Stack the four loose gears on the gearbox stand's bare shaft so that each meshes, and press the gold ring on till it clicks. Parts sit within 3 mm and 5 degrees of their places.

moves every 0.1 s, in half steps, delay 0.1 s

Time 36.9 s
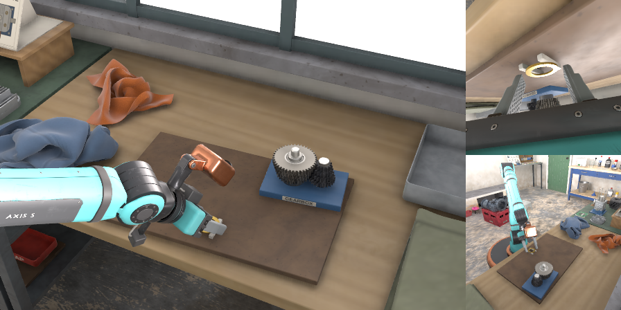C539 R485705451550574545433500574048

hold
R502486500
R507466504
R525444516500504500500
R550432533500512500500
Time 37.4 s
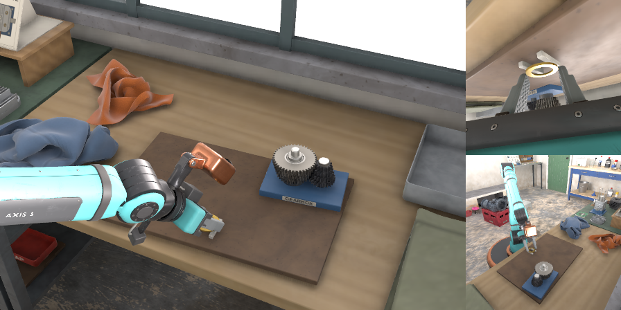C539 R485702451550574545433500574044

R572430549500524500500
R588434559500532500500
R593436564500538500500
R595438565500542500500
R594436562500544498500
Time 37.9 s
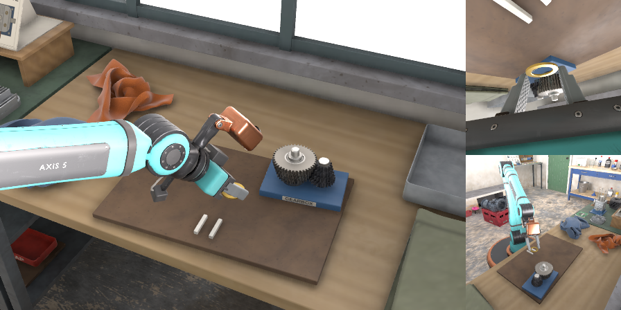C539 R502688462557575534448500586044

R594438562500544498500
R594448562500538498500
R595466565500534498500
R585490558500524498500
R568512548
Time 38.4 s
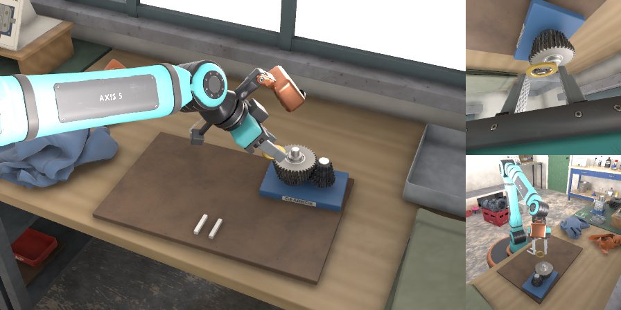C539 R522678476564575517475500597044

R544520530
R523514516
hold
hold
hold
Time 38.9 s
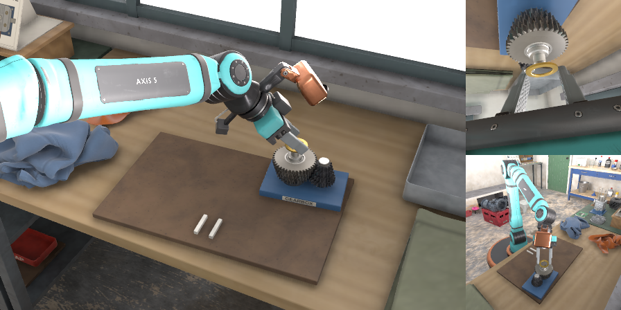C539 R530681482566574514479500598044

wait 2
R497508497
R495516497
R495526497
R497526497
R499526498
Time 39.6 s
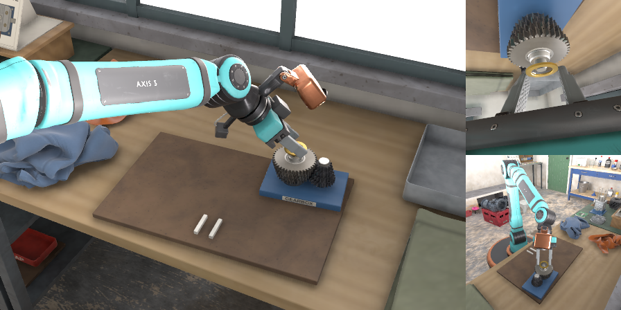C539 R529684481566574514479500598044

R499524498
R498522500
R496520499
R496522499
R498526500
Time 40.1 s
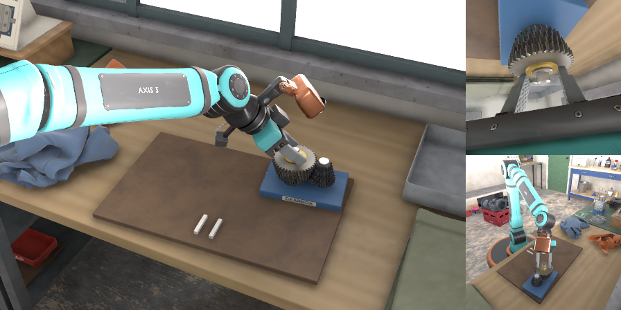C539 R530688481567573515479500598044

hold
hold
R499514498
R499504498
R498498500
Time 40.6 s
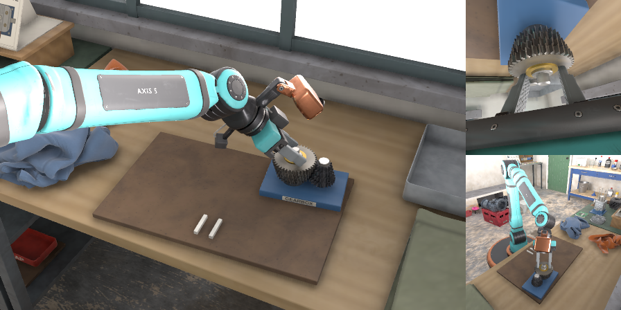C539 R530689481567573515479500598044

R496492499
hold
R496490499
hold
hold
R496490499500500500511
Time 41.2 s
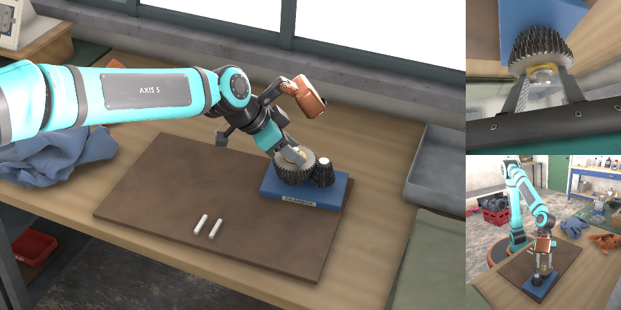C539 R530689481565574514479500598044

hold
hold
hold
R493488496
R479466495
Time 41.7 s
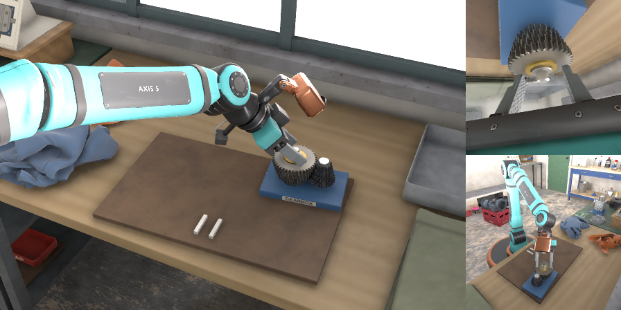C539 R529687481565574514479500598055

R461438490500500500524
R441418487
R428408482499500504500
R418408482
R424418483499500506500
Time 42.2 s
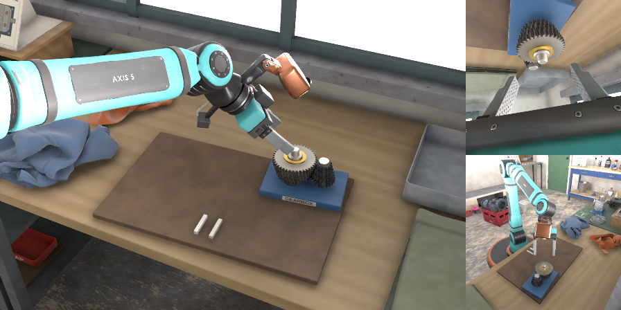C539 R518672478564575514479500598079

R435432486
R455454489
hold
hold
hold
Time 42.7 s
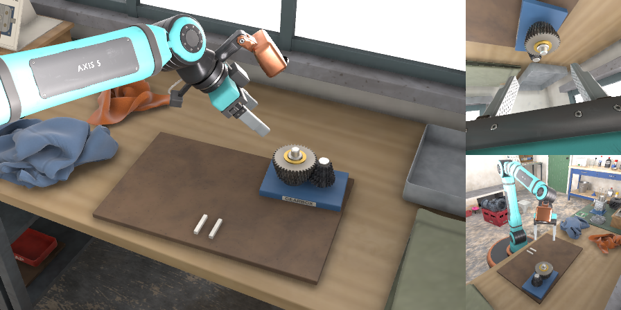C539 R509663477563576513479500598079

hold
hold
hold
hold
hold
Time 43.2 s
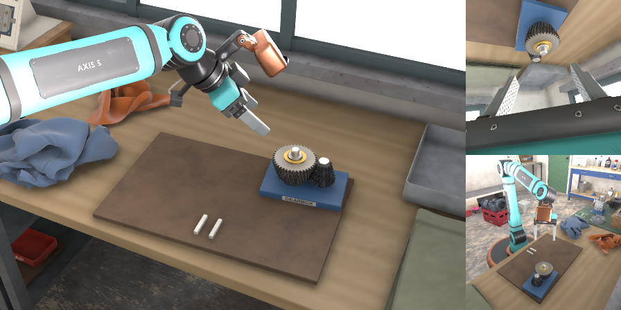C539 R509663477563576513479500598079

hold
hold
hold
hold
hold
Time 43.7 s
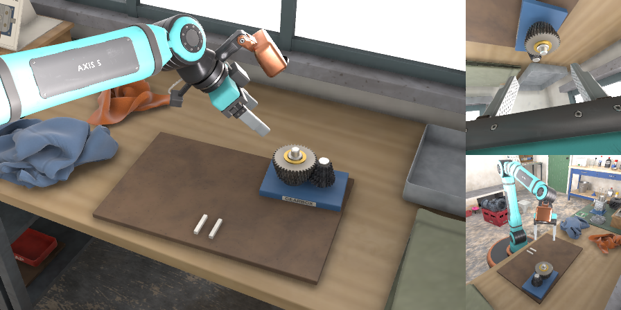C539 R509663477563576513479500598079

done
